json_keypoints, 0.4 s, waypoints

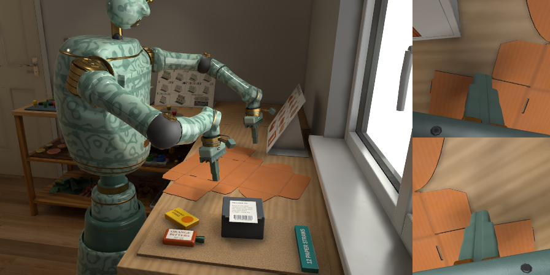R 434 -93 71, 14 -5 -99, -32 -95 0, 0. L 554 319 74, 13 -5 -99, -31 -95 1, 0. Base. Camera 591 -1223 610, -16 93 -32, 99 17 1
{"right": {"points": [417.1, -86.5, 189.7, 437.2, -83.3, 71.0, 430.8, -102.3, 71.1]}, "left": {"points": [538.9, 324.9, 192.7, 551.2, 309.5, 73.9, 557.3, 328.5, 73.8]}, "base": [0.0, 0.0, 0.000]}

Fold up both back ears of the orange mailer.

{"right": {"points": [416.6, -86.4, 187.4, 436.7, -83.2, 68.7, 430.3, -102.1, 68.8]}, "left": {"points": [553.0, 318.9, 190.6, 566.1, 303.7, 71.9, 572.2, 322.7, 71.8]}, "base": [0.2, 0.1, 0.000]}
